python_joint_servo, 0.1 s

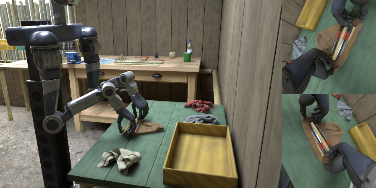R joints 34 6 -56 111 5 -89 -4, 388 -86 23, -17 -13 -98, 87 45 -21, 22, tips 15 28 124, 21 65 126, 4 65 125, -13 66 122, -28 68 109. L joints 2 5 -21 109 1 -88 -13, 404 106 23, -13 21 -97, -86 47 21, 17, tips 15 -31 124, 21 -63 126, 4 -62 125, -13 -63 122, -28 -66 109. Torso joints 570. Base. Camera 776 -1149 580, -26 92 -30, 97 26 -2
right.servo_j([0.591, 0.104, -0.978, 1.929, 0.088, -1.546, -0.074])
right.gripper.move(0.022)
right.move_thumb(0.015, 0.028, 0.124)
right.move_index(0.021, 0.065, 0.126)
right.move_middle(0.004, 0.065, 0.125)
right.move_ring(-0.013, 0.066, 0.122)
right.move_little(-0.028, 0.068, 0.109)
left.servo_j([0.039, 0.088, -0.358, 1.908, 0.009, -1.543, -0.224])
left.gripper.move(0.017)
left.move_thumb(0.015, -0.031, 0.124)
left.move_index(0.021, -0.063, 0.126)
left.move_middle(0.004, -0.062, 0.125)
left.move_ring(-0.013, -0.063, 0.122)
left.move_little(-0.028, -0.066, 0.109)
torso.move(0.570)
base.move(0.000, 0.000, 0.000)

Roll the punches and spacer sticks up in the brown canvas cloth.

right.servo_j([0.593, 0.095, -0.978, 1.925, 0.081, -1.536, -0.079])
right.move_index(0.021, 0.066, 0.126)
right.move_little(-0.028, 0.067, 0.109)
left.servo_j([0.040, 0.085, -0.357, 1.903, 0.008, -1.533, -0.226])
left.move_index(0.021, -0.062, 0.126)
